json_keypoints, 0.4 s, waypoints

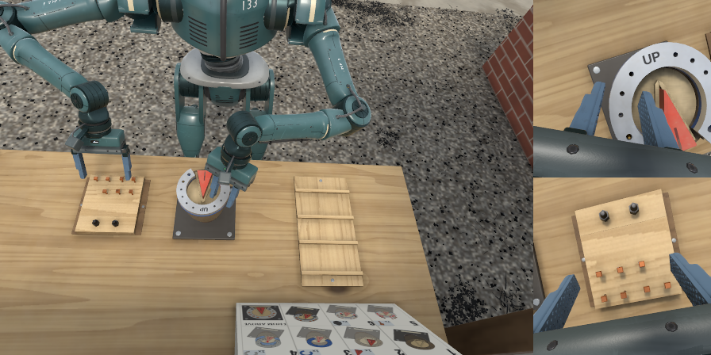R 430 -291 120, 43 0 -90, 0 -100 0, 100. L 505 10 151, 31 -21 -93, -50 -86 3, 38. Base. Camera 896 26 913, -51 11 -85, 3 99 11
{"right": {"points": [378.4, -290.8, 228.8, 429.9, -231.3, 120.1, 429.4, -351.5, 120.5]}, "left": {"points": [468.0, 35.2, 262.3, 490.1, -15.1, 151.8, 519.5, 35.3, 150.1]}, "base": [0.0, 0.0, 0.000]}

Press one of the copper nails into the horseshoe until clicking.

{"right": {"points": [381.0, -249.3, 190.1, 431.3, -216.9, 80.8, 431.1, -283.6, 81.3]}, "left": {"points": [462.9, 77.2, 295.3, 488.0, 16.5, 185.2, 523.4, 99.7, 184.5]}, "base": [-0.3, 0.0, 0.000]}
